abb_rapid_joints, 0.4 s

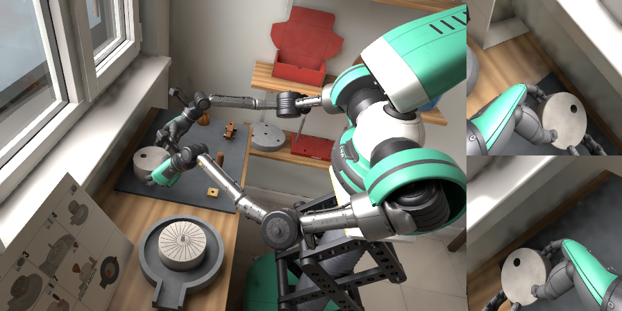R joints 43 37 -34 75 56 -59 89, 645 -218 82, 24 79 -56, 56 -59 -58, 65, tips 15 7 125, 24 87 126, 7 87 125, -10 40 66, -21 39 59. L joints 52 -2 -49 61 19 -62 126, 639 -109 83, 32 -77 -56, -51 -63 58, 65, tips 15 -6 124, 24 -87 125, 7 -86 125, -10 -40 66, -21 -39 59. Torso joints 290. Base. Camera 454 682 849, -6 -76 -64, -99 -5 14
T_ROB_R: MoveAbsJ [43.4,37.0,-34.5,75.0,55.7,-58.6,89.1], vmax, fine, tool0;
T_ROB_R: g_MoveTo 65.2;
T_ROB_R: Set_thumb [15.0,6.9,124.5];
T_ROB_R: Set_index [23.8,87.1,125.8];
T_ROB_R: Set_middle [6.7,87.0,125.2];
T_ROB_R: Set_ring [-10.1,39.9,66.0];
T_ROB_R: Set_little [-21.4,38.5,59.4];
T_ROB_L: MoveAbsJ [52.4,-1.8,-49.5,61.5,19.3,-62.1,125.9], vmax, fine, tool0;
T_ROB_L: g_MoveTo 65.3;
T_ROB_L: Set_thumb [15.3,-6.5,124.3];
T_ROB_L: Set_index [23.7,-87.0,125.2];
T_ROB_L: Set_middle [6.7,-86.5,125.2];
T_ROB_L: Set_ring [-10.1,-40.1,65.7];
T_ROB_L: Set_little [-21.0,-39.0,59.1];
Set_torso [289.6];
Set_base [0.0,0.0,0.0];

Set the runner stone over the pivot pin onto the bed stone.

T_ROB_R: MoveAbsJ [43.4,34.9,-36.1,76.9,51.8,-58.9,94.1], vmax, fine, tool0;
T_ROB_R: g_MoveTo 65.5;
T_ROB_R: Set_thumb [15.1,7.1,124.5];
T_ROB_R: Set_index [23.8,85.9,125.4];
T_ROB_R: Set_middle [6.6,87.1,125.2];
T_ROB_R: Set_ring [-10.1,39.9,66.2];
T_ROB_R: Set_little [-20.5,38.8,58.9];
T_ROB_L: MoveAbsJ [57.7,-3.5,-57.7,57.5,23.5,-60.7,132.0], vmax, fine, tool0;
T_ROB_L: g_MoveTo 65.0;
T_ROB_L: Set_index [23.6,-86.2,125.0];
T_ROB_L: Set_middle [6.7,-86.6,125.2];
T_ROB_L: Set_ring [-10.2,-40.3,66.3];
T_ROB_L: Set_little [-21.1,-39.2,59.9];
